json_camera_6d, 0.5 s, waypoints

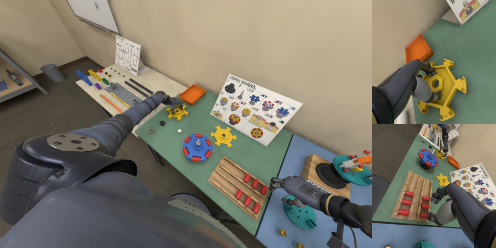R 358 270 477, 0 58 81, -55 -68 49, 30, tips 15 24 124, 24 70 125, 7 69 125, -10 40 66, -21 39 60. L -66 -100 937, 1 59 81, -71 58 -41, 45, tips 15 -16 125, 24 -77 126, 6 -77 126, -10 -40 66, -22 -39 60. Base. Camera 1522, 0 -58 -81
{"right": {"position": [0.358, 0.270, 0.477], "rotation": [-0.835, 0.449, -0.318, -0.550, -0.678, 0.488], "gripper": 0.030, "thumb": [0.015, 0.024, 0.124], "index": [0.024, 0.070, 0.125], "middle": [0.007, 0.069, 0.125], "ring": [-0.010, 0.040, 0.066], "little": [-0.021, 0.039, 0.060]}, "left": {"position": [-0.066, -0.100, 0.937], "rotation": [0.708, 0.566, -0.423, -0.706, 0.578, -0.408], "gripper": 0.045, "thumb": [0.015, -0.016, 0.125], "index": [0.024, -0.077, 0.126], "middle": [0.006, -0.077, 0.126], "ring": [-0.010, -0.040, 0.066], "little": [-0.022, -0.039, 0.060]}, "base": [0.000, 0.000, 0.000]}

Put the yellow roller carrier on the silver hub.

{"right": {"position": [0.358, 0.270, 0.476], "rotation": [-0.835, 0.449, -0.318, -0.550, -0.677, 0.488], "gripper": 0.030, "thumb": [0.015, 0.024, 0.124], "index": [0.024, 0.069, 0.125], "middle": [0.006, 0.069, 0.125], "ring": [-0.010, 0.040, 0.066], "little": [-0.021, 0.039, 0.060]}, "left": {"position": [-0.065, -0.109, 0.920], "rotation": [0.705, 0.569, -0.424, -0.709, 0.574, -0.410], "gripper": 0.028, "thumb": [0.016, -0.037, 0.121], "index": [0.023, -0.067, 0.124], "middle": [0.006, -0.068, 0.123], "ring": [-0.010, -0.040, 0.061], "little": [-0.020, -0.039, 0.056]}, "base": [0.000, 0.000, 0.000]}
